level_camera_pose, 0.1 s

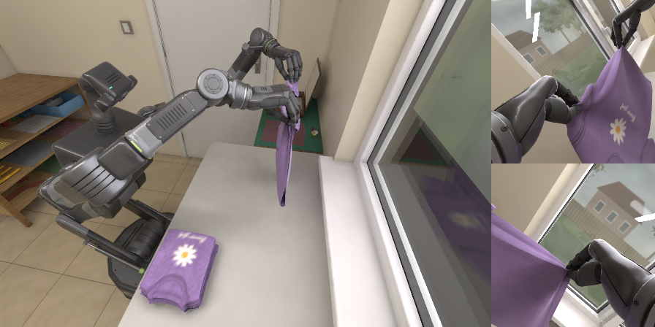R 120 301 521, 58 81 6, 81 -58 9, 0, tips 14 39 125, 21 49 125, 5 50 127, -12 46 122, -27 49 110. L 171 309 816, 35 81 -47, -48 59 65, 0, tips 18 -38 124, 22 -52 126, 7 -48 124, -12 -47 122, -28 -49 109. Base. Camera 749, 1 66 75, 100 -1 0
R530575380558581506581442509000t500500500i500500500m500500500r500500500l500500500 L543577454535581453452559565000t500500500i500500500m500500500r500500500l500500500 B500500500

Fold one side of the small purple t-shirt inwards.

R531570382562578506578438508000t507545472i496473485m500484491 L544578456536580452451560564000t504457474i496528485m498511494
